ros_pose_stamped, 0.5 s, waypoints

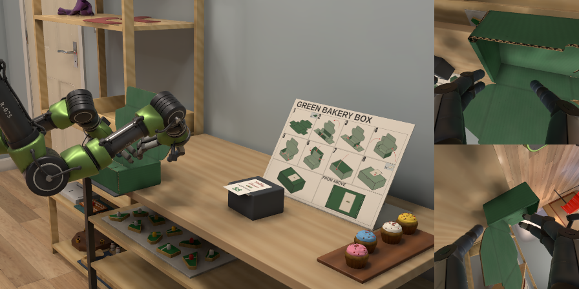R 594 -179 125, -4 73 -68, -93 23 30, 80, tips 0 -49 146, 12 48 147, -12 48 147. L 558 -59 104, 65 -18 -74, 8 98 -17, 77, tips 0 50 146, 12 -45 148, -12 -45 147. Base. Camera -259 -1477 614, 62 74 -28, 77 -64 1
right_pose: {position: {x: 0.5944, y: -0.1788, z: 0.1252}, orientation: {x: -0.520, y: 0.756, z: 0.340, w: 0.208}}
right_gripper: {position: 0.0795}
right_thumb: {thumb_x: 0.0000, thumb_y: -0.0490, thumb_z: 0.1458}
right_index: {index_x: 0.0115, index_y: 0.0476, index_z: 0.1468}
right_middle: {middle_x: -0.0115, middle_y: 0.0476, middle_z: 0.1465}
left_pose: {position: {x: 0.5582, y: -0.0590, z: 0.1035}, orientation: {x: 0.008, y: 0.933, z: -0.094, w: 0.347}}
left_gripper: {position: 0.0774}
left_thumb: {thumb_x: 0.0000, thumb_y: 0.0496, thumb_z: 0.1459}
left_index: {index_x: 0.0115, index_y: -0.0448, index_z: 0.1476}
left_middle: {middle_x: -0.0115, middle_y: -0.0449, middle_z: 0.1474}
base: {forward: 0.0000, left: 0.0000, turn_left: 0.000}

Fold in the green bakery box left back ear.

right_pose: {position: {x: 0.5627, y: -0.1045, z: 0.1214}, orientation: {x: -0.598, y: 0.756, z: 0.259, w: 0.060}}
right_gripper: {position: 0.0798}
right_thumb: {thumb_x: 0.0000, thumb_y: -0.0493, thumb_z: 0.1458}
right_index: {index_x: 0.0115, index_y: 0.0480, index_z: 0.1468}
right_middle: {middle_x: -0.0115, middle_y: 0.0480, middle_z: 0.1465}
left_pose: {position: {x: 0.5908, y: 0.0937, z: 0.1112}, orientation: {x: 0.146, y: 0.930, z: -0.194, w: 0.276}}
left_gripper: {position: 0.0994}
left_thumb: {thumb_x: 0.0000, thumb_y: 0.0586, thumb_z: 0.1449}
left_index: {index_x: 0.0115, index_y: -0.0582, index_z: 0.1473}
left_middle: {middle_x: -0.0115, middle_y: -0.0574, middle_z: 0.1465}
base: {forward: 0.0002, left: -0.0005, turn_left: 0.000}
